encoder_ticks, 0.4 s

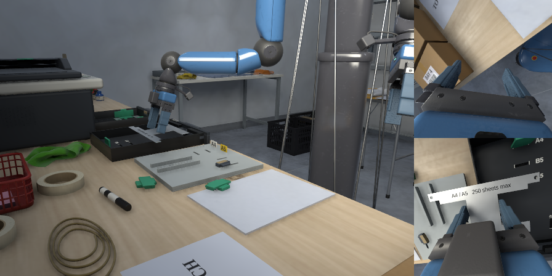R joints 59 -8 98 11 -76 -35, 303 -505 92, 29 -12 -95, -43 -90 -1, 71. L joints -3 -19 131 0 -90 105, 387 199 224, 37 -2 -93, -91 -21 -36, 94. Torso joints 789. Base. Camera 1111 216 349, -81 -52 -27, -54 84 -1
2717,1962,3164,2171,1184,1655,71,2013,1827,3538,2047,1029,3245,94,789,0,0,2048

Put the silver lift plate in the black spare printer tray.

2967,1998,3105,2249,1158,1385,59,2013,1827,3538,2047,1029,3245,94,789,0,0,2048
